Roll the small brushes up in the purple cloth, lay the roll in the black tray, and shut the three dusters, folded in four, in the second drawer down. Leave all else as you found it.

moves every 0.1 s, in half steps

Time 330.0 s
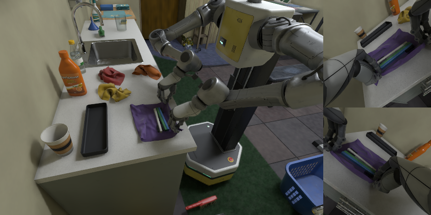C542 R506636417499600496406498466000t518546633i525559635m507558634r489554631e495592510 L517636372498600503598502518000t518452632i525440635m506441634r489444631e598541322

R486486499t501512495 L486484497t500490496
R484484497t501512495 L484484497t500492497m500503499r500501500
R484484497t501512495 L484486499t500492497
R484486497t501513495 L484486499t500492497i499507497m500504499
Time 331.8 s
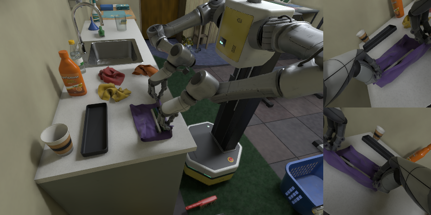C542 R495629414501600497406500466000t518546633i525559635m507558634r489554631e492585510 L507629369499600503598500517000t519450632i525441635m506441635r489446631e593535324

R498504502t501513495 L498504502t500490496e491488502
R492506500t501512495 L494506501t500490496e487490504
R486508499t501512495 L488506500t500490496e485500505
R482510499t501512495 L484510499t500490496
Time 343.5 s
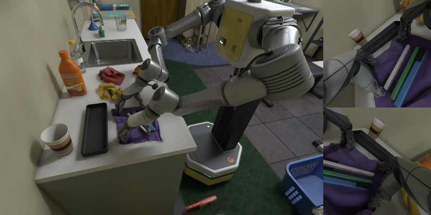C542 R462643405500600496406499466101t509493634i525609635m507612635r488609632e494588505 L473643366498600504599501517089t510499635i525397636m506391635r488397631e566547332

Lt499503499i500499499
Rm500495501
Rm500495501 Li500499500r500501500
Rm500495501 Lm500502500r500502500
R504502503m500494500 L502504500
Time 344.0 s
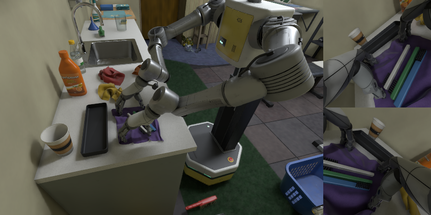C542 R462643405500600496406499466100t509493634i525609635m507610635r488609632e494587505 L473643366498600504599501517092t510501634i525396636m506391635r488398631e566547332

R504492503 L502494500t500501500
R502480502 L504480501
R502464500500500498500m499500500 L506466499498500498500t499505500i500496500m500500501r500492500
R506458499500498498500t500502500i500497500m500497500r500499500 L509458494t500500499i500501499m500503500r500502500
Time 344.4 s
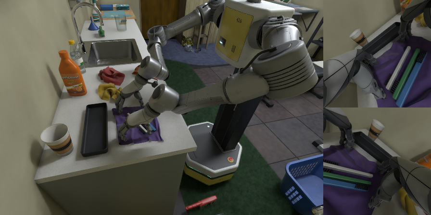C542 R462639405501600496406500466097t509493634i525609635m506605635r488609632e493586505 L474639365499600504599500517094t510503634i525395636m507392635r488397632e567543332

R511462494502494498500t501505500i500495500m500496500r500496500 L517462485500506500500t501495499i500505499m500507500r500508500
R514470490502490500500i500495500 L523468474502512500500t502491500i500510500m500510500r500511500
R517478485502486500500t501504500i500496500r500496500 L529476465504514503500t501491500i500510500m500511500r500510500
R519482483502486500500i500498500m500499500r500496500 L532480461504514503500t502490500i500510500m500511500r500509500
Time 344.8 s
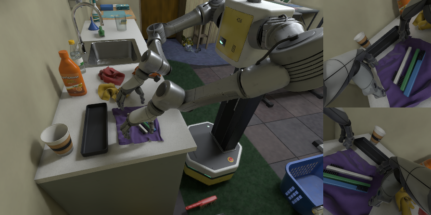C542 R465632402502600498408501460087t510499634i525603635m506601635r488605632e492582504 L478632360498600505599501510077t511496634i525404636m507402635r488406632e574537329

R520484481502486500500t500501500r500501500 L534484460504514503500t502490500i500510500m500511500r500510500
R521484484502486500500t500502500i500499500r500498500e497478485 L532482461504514503500t502490500i500510500m500510500r500511500
R521484486502486502500t500501500 L534482462504514503500t502490500i500511500m500511500r500505500
R519484485502486502500 L532482463504512503500t502491500i500505500m500505500r500505500
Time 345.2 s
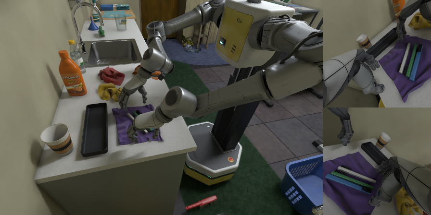C542 R469629398501600500413501451084t510501634i525601635m506601635r488602632e492578502 L484628351497600507600503500051t513483634i525417635m506416635r489419632e584533327

R517490487500488500500 L526486470502510502500t500497500i500505500m500505500r500502500
R512492492500492500500 L518492481502508502500t500497500m500503500
L510496492t500499500i500502500m500501500
Lt500501500m500501500
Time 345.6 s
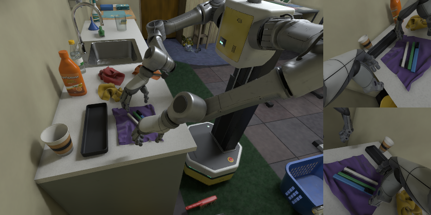C542 R471627396501600500416501445084t510501634i525601635m506601635r488602632e492577500 L488626346495599509600505494041t514479634i525422635m506421635r489421632e589530326

L501502504t499500500
Lt500494499i500504499m500502499
Lt500498500i501500500m500501500
Li500499500m500499500
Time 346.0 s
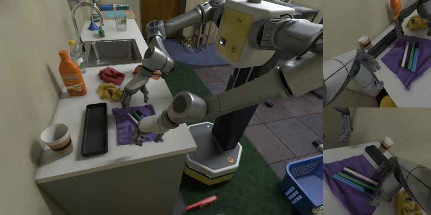C542 R471627396501600500416501446084t510501634i525601635m506601635r488602632e492577501 L488626346496600509600505494037t514476634i525423635m506422635r489421632e588529326

L503504505m500499501
hold
hold
hold
R504504499t500502500i500498500m500498500r500498500 L495504507498506500500t500498500i500502500m500503500r500503500
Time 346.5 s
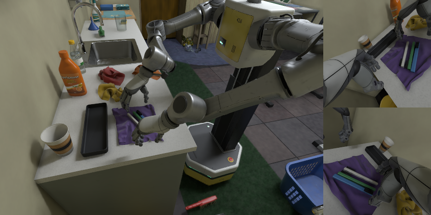C542 R471627396501600500416501446084t510501634i525601635m506601635r488602632e492577501 L488626346496600509600505494040t514477634i525421635m506421636r489421632e589530326

R505506495500498500500t501504500i500495500m500495500r500496500 L488508510498512500500t501494500i500505500m500507500r500506500
R508512491498496500500t501504500i500495500r500496500 L479510514498520500500t501491500i500509500m500509499r500509500
R508514489498496500500t500501500i500499500m500499500r500496500 L474514517498526500500t502489500i500510500m500510499r500511500
R511516486498496500500t500506500i500497500m500498500 L472514519498530500500i500505500m500505500r500506500
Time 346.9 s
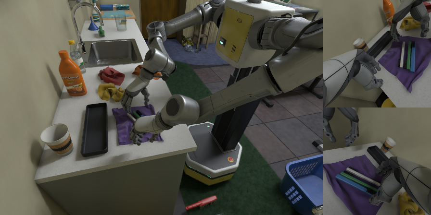C542 R472629394501600500417501444076t511504634i525597635m506596635r488597632e493578499 L484628348497600508598504481022t515469634i525430635m506430635r489430632e580527329

R511514486498496500500t500501500i500499500m500499500r500499500 L472512517498530500500t500497500i500505500m500504500r500505500
R513514486498494500500t500504500i500497500 L472512517496528499500t500501500i500501500m500499500e429486539
R511514488t500499500i500501500 L474514519496528499500t500496499i500503499m500501499
R511516488500496500500 L476518520498528500500t500499500i500501500m500501500
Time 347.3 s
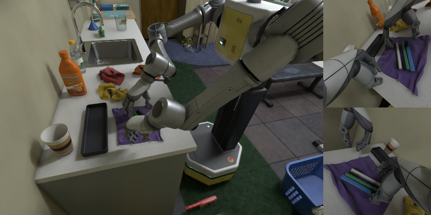C542 R474632390501600499419500441071t512508634i525595635m506596635r488596632e494580496 L478631351499600506592503460015t516465634i525434635m506433635r489435632e566524337

R510516490i500501500 L476518520498526500500t500499500m500500501e453520523
R507518493498498500500 L478522520498522500500t500494498i499504499m500501500e460530517
R507518493498498500500 L479524523498520500500t500500501i500501500m500501500e465536514
R507518493 L479524523498520502500t500499500i500501500e467536514
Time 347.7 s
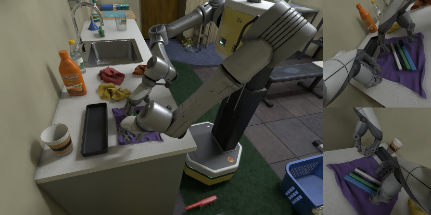C542 R476635388502600499420501440073t511507634i525596635m506596635r488596632e496582495 L473635355501600505583502445009t517461633i524437635m506434635r489435632e558529340

R507518495500498502500 L482524521498520502500t500494498i500503499m500503499e469536514
R505524497 L487526516498516500500t500499500i500499500m500501500e475536512
R504526499 L489526512500510500500t499503501e483540505
R504524501 L495524507500504500500e492534500
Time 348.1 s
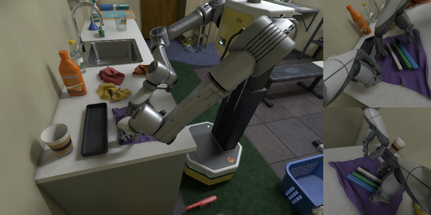C542 R476640387501600499421500439073t511507634i525596635m506596635r488596632e497584493 L469640358502600504577501436008t517461634i524436635m506436635r489435632e554537342

R502520502 L499516504e496524499
R502512502 L502508502
hold
L502500502
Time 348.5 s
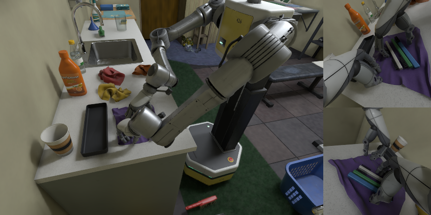C542 R476643387501600499421500439073t511507634i525596635m506596635r488596632e498586493 L469643358501600504576501435012t516463634i525435635m506435635r489435632e554540341

hold
hold
L502502502
L502504502
L502506502
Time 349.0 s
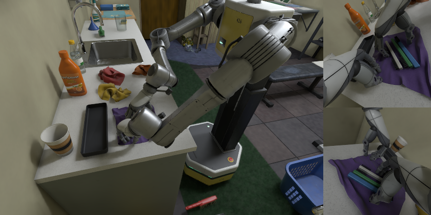C542 R476642387501600499421500439073t511507634i525596635m506596635r488596632e498586493 L469643358501600504576501435012t516463634i525435635m506435635r489435632e554540341

L502506502
hold
R502502502
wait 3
Rt500503500i500496500m500497500r500497500 Lt500501500
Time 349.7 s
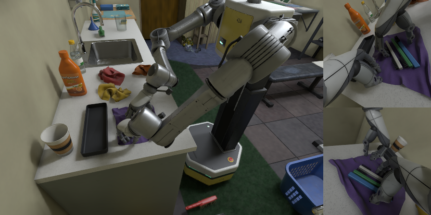C542 R477643387501600499421500439073t511507634i525596635m506596635r488596632e498586493 L469643358501600504576501435011t516463634i525435635m506435635r489435632e554540341

Rt501506500i500493500m500493500r500494500
Rt501509500i500491500m500490500r500491500
Rt502510500i500490500m500489500r500490500
Rt500502500i500499500m500499500
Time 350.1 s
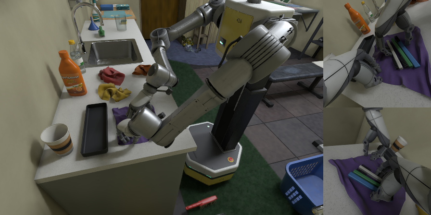C542 R477643387501600499421500439052t513516634i525585635m506584635r488586632e498586493 L469643358501600504576501435012t516463634i525435635m506435635r489435632e554540341

Rt500506500i500496500m500499500r500494500
Rt500501500m500497500r500498500
Rt501504500i500496500r500498500
Rt500503500m500498500r500497500
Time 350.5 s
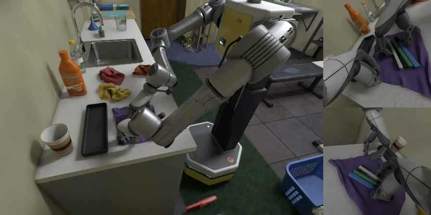C542 R477643387501600499421500439047t513519634i525582635m506582635r488582632e498586493 L469643358501600504576501435012t516463634i525435635m506435635r489435632e554540341

Rt500508499i500496499m500498499r500495500 Lt500501501
Rt500499500i500499500m500499500r500501500
Rt500499500r500502500
hold
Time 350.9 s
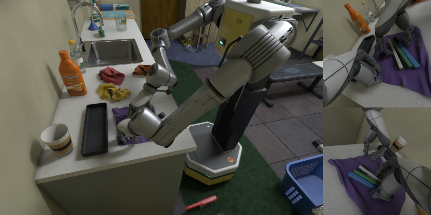C542 R477643387501600499421500439044t514520634i525581635m506581635r488581632e498586493 L469643358501600504576501435012t516463635i525435635m506435635r489435632e554540341

Rt500501500i500499500m500499500r500497500
Rt501505500i500495500m500495500r500495500
Rt500504500i500498500m500499500 Lt500502500
R504500503t500508499i500496499m500498499r500496500
Rt501512498i500495499m500498499 L504504503
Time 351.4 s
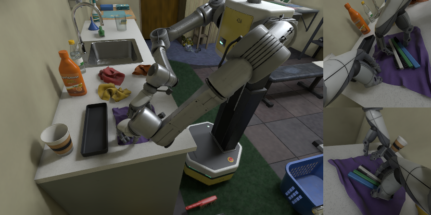C542 R477642387501600499421500439040t514522634i525579635m506579635r488577632e498586493 L469643358501600504576501435012t516463634i525435635m506435635r489435632e554540341

Rt501511498r500497499 L504504503
Rt501512498i499493499m500497500r500497499
Rt501511498
Rt501511498r500498499
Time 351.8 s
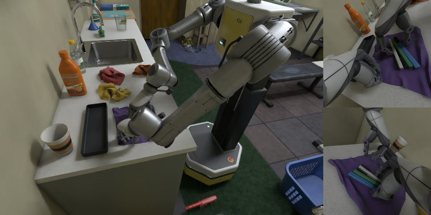C542 R477642387501600499421500439039t514523634i524578635m506578635r488577632e498586493 L469643358501600504576501435012t516464634i525435635m506435635r489435632e554540341

Rt501512498i500494499m500497499
Rt500512498
Rt500512498
Rt500512498r500499500
Rt500512498
Rt500512498
Rt500512498r500498500
Rt500511498
Rt500511498
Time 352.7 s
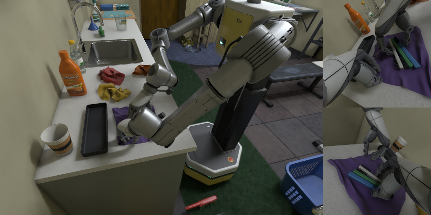C542 R477642387501600499421500439039t514523634i525578635m506578635r488577632e498586493 L469643358501600504576501435012t516463634i525435635m506435635r489435632e554540341

Rt500512498
Rt500512498r500497499 Lt500502501
Rt500512498
Rt500512498r500498499
Rt500512498
Rt500512498
Rt500512498r500499500
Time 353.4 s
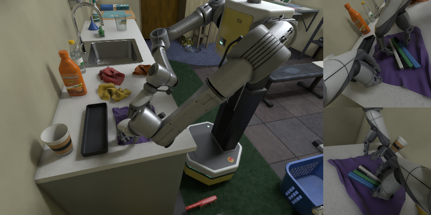C542 R477642387501600499421500439039t514523634i525578635m506578635r488577631e498586493 L469643358501600504576501435012t516463635i525435635m506435635r489435632e554540341

R502500502500504500500t500512498
R504500503500508500500t500512498
R504498501500512500500t500512498
R504498501500516500500t500512498r500498500
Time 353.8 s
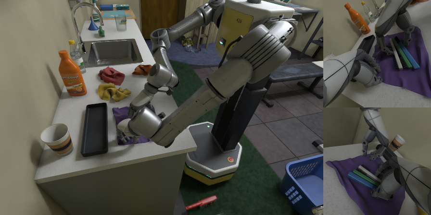C542 R477642387501600499417500444038t514523634i525578635m506578635r488577631e498586492 L469643358501600504576501435012t516463635i525435635m506435635r489435632e554540341

R504498501500518500500t500511498
R506500501500518500500t500511498e507496483
R506502501500518500500t500511498r500498499
R506502501500518500500t500511498
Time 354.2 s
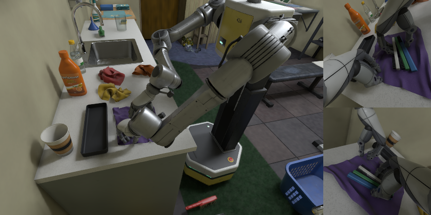C542 R478642386501600498410500456038t514524634i525578635m506578635r488577631e500587489 L469643358501600504576501435012t516463635i525435635m506435635r489435632e554540341

R504502501500520500500t500511498
R504502501500520500500t500511498i499494499 Lt500502500
R506502501500518502500t500511498 L502506502
R504504503502516502500t500511498r500499500
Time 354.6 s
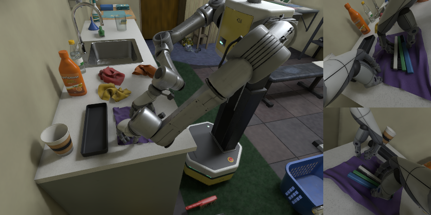C542 R479642386501600498405500468038t514524634i525578635m506578635r488577631e502588486 L469643358501600504576501435012t516464634i525435635m506435635r489435632e554540341

R502504502502514500500t500511498
R502504500500510500500t500511498 L504504503t500502500
R502504502t500511498
Rt500511498
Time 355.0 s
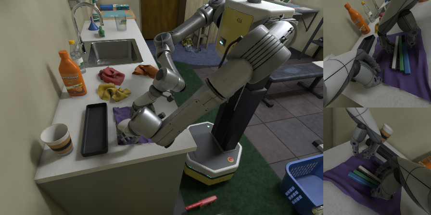C542 R479642386501600498403500474038t514523634i525578635m506578635r488577631e504589484 L469643358501600504576501435012t516464634i525435635m506435635r489435632e554540341

Rt499512498 L502504502t500497500i500501500m500501500r500503500
Rt499512498 Lt501491498i500504499m500502499r500505500
Rt499512498 Lt501485496i499507498m500504499
Rt499512497 L503506505t501488496
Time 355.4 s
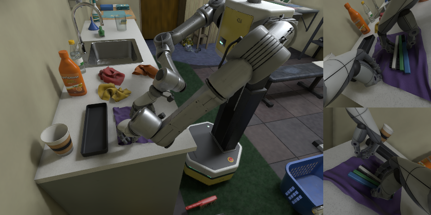C542 R479642386501600498403500474039t514523634i525578635m506578635r488577631e504589484 L469643358501600504576501435000t518453631i524440634m506438634r489440632e554540341

Rt499512497 Lt500496499i500502500r500502500
Rt499512497 Lt499502501i500500501
Rt499512498 Lt499503501i500499500m500499501
Rt499512498 L502504502t499503501r500502500
Rt499512498 Lt499503501i500499500
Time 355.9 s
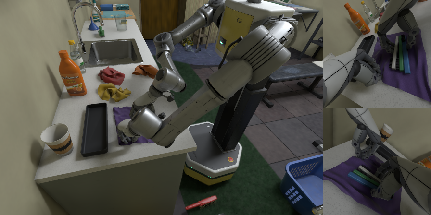C542 R479642386501600498403500474039t514523634i525578635m506578635r488577631e504589484 L469643358501600504576502435000t518455632i524440634m506440634r489442632e554540341

Rt499512498 Lt499504501i501499501
Rt499512498 L502506500i501499501
Rt499512498 Lt499504501i501498501m500498501
Rt499512498 L504506503
Rt499506499i500497500m500499500r500499500 Lt499504501
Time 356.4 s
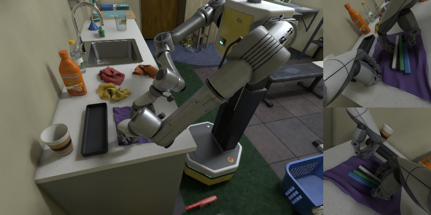C542 R479642386501600498403500474039t514523634i525578635m506578635r488577631e504589484 L469643358501600504576502435001t517457633i525440635m506440634r489443632e554541341

Rt500501500i500499500m500499500r500499500
Rt500499500i500501500m500501500r500501500
hold
Rt500499500i500501500m500502500r500502500
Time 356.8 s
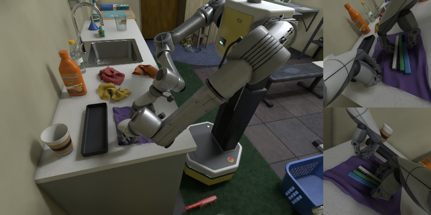C542 R479642386501600498404500474042t514521634i525580635m506579635r488578631e504589484 L469643358501600504576502435002t517458633i525439635m506439634r489443632e554540341

Ri500501500r500502500
Rt499496500i500504500m500504500r500504500 Li500498501
L504504503
Ri500502500r500504500
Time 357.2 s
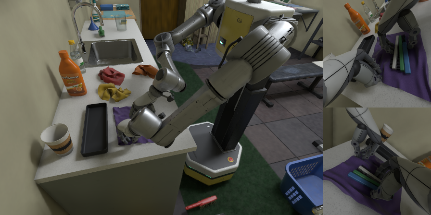C542 R479642386501600498404500474048t513518634i525583636m506583635r488582632e504589484 L469643358501600504576502435003t517458633i525439635m506439634r489443632e554540341

Rt500499500 L502506502t499503501m500499501
hold
hold
hold
R500492502500502500500 L506496499500498500500
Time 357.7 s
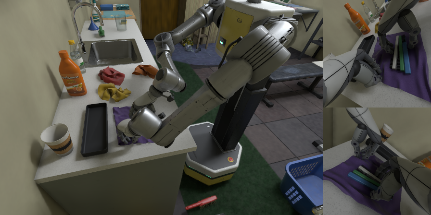C542 R479642386501600498403500474050t513517634i525583636m506583635r488584632e504589484 L469643358501600504576502436003t517459633i525439635m506439635r489443632e554540341

R501482506t500503500i500498500m500498500r500498500 L511486498
R502470511t501506500i500495500m500495500r500494500e489478504 L515474495500496500500t499504501i500497500m500497500r500496500e523484488
R504466519t501509500i500492500m500492500r500491500e484476511 L521466496500492500500t499507501i500494500m500493500r500492500e530482481
R507470528t501505500i500495500m500495500r500495500 L529470495500482500500t499509500i500492500m500491500r500490499
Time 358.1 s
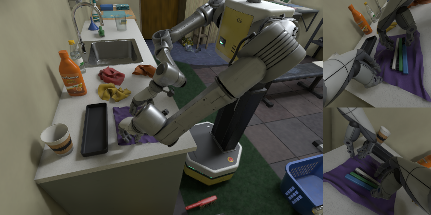C542 R479636388500600498403500475037t514524634i525577636m506577635r488577632e501586486 L472638357501600504580502439015t516465634i525434635m506434635r489437632e559537338

R509482538500498500500t501504500i500495500m500495500r500495500 L533478496500476500500t499507500i500493500r500491499
R510488545t501504500i500495500m500495500r500496500 L537484497500472500500r500492500
R511492549498498500500t501504500i500496500m500496500 L537488497500470500500
R511494547498498502500t500504499m500499499 L539490497500470500500
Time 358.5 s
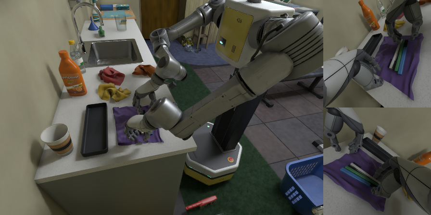C542 R481633397500600497404499473027t515529634i525572636m506572635r488572631e498587494 L479635355500600504590502457025t515470634i525428635m506429635r489428631e568532334

R511496547500496502500t500501500m500499500 L539490499500470500500
R512498543t500501500 L538494503500470500500
R511500539500498500500 L535498507500472500500
R510506532e491498527 L532506512500470500500
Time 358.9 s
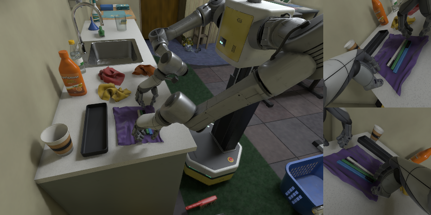C542 R483633406499600496404498471025t515530634i525571636m506571635r488572631e495589503 L487633356499600504597502478026t515470634i525428635m506429635r489428631e577530330

R511510527500498498500 L530510516500470500500
R512512525 L528512522500470500500
R510512522 L528512522498470500500
R510512520 L528512524498470500500
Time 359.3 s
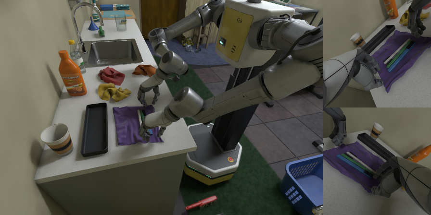C542 R485635410500600496404499471025t515530634i525571636m506571635r488572631e495590508 L492636359498600503600502500026t515470634i525428635m506429635r489428631e581532328

R510512520500498500500 L528512524500470500500
R509510516 L523510519500474500500
R506508511 L518508514500482500500
R505506507
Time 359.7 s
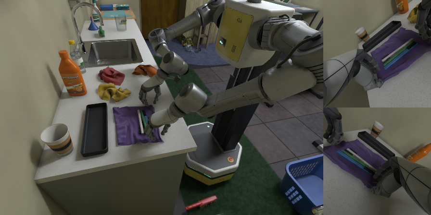C542 R486637413500600496405498470025t515530634i525571636m506571635r488572631e495592510 L496637363498600503599502517026t515470634i525428635m506429635r489428631e582535327

L505504505500498500500
hold
hold
hold
R500510502 L499510504
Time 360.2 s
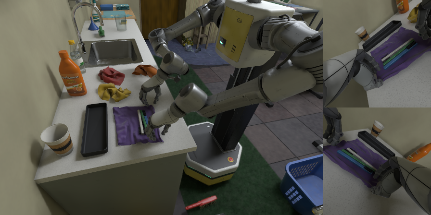C542 R486637413500600496405499470025t515530634i525571636m506571635r488572631e495592511 L497637363497600503599502517026t515470634i525428635m506429635r489428631e582535327

R500522502 L499520504
R500528500 L499526504
R500526500 L499524504
L499514504
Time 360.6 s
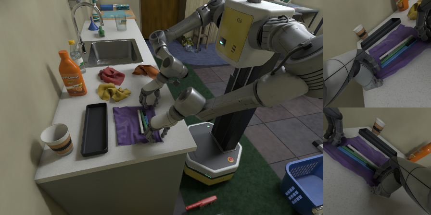C542 R486642412500600497405499470025t515530634i525571636m506571635r488572631e496594511 L496642363498600503599502517026t515470634i525428635m506429635r489428631e581539327

R502506502 L502506502
hold
hold
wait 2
L500500502
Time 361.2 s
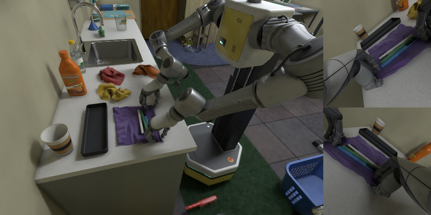C542 R486642412500600496405499470025t515530634i525571636m506571635r488572631e496595511 L496643363498600503599502517026t515470634i525428635m506429635r489428631e581539327

L500498502
hold
hold
hold
L502502502
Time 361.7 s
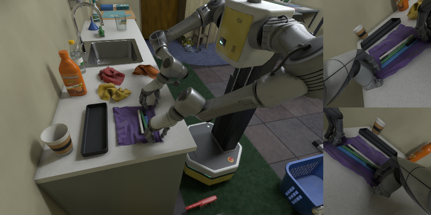C542 R486642412500600496405499470025t515530634i525571636m506571635r488572631e496595511 L496642363498600503599502517026t515470634i525428635m506429635r489428631e581539327

R502504502 L502506502
R502506502 L502508502
R502508502 L502506502
R502508502 L502506502
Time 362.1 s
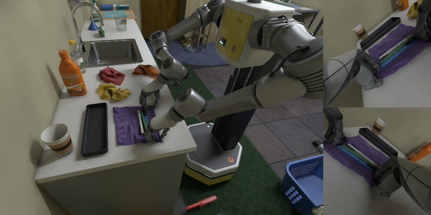C542 R486643412500600496405498470025t515530634i525571636m506571635r488572631e496595511 L496643363498600503599502517025t515470634i525428635m506429635r489428631e580540327

R502508502m500501500
hold
Rt500499500 L500508502
R500508502 Lm500499500
hold
Lm500499501
Rt500502501i500497500m500498501r500497500 Lt500497500i500503500m500503500r500503500
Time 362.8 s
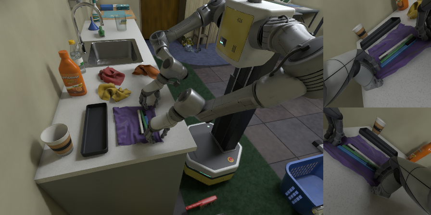C542 R486643412500600496405499470025t515530634i525571635m506571635r488572631e496595510 L496643363498600503599502517026t515470634i525428635m506428635r489428631e580540327

Rt500503499m500500501r500494500 L502506502t500495499i500503499m500501500r500505500
Rt501510497i500494498m500498499 Lt501488497i499506498m500502499r500505500
Rt502518495i499490497m500495498r500495500 Lt502482495i499508498m500504499r500504500
Rt501515496 L500506502t501485496
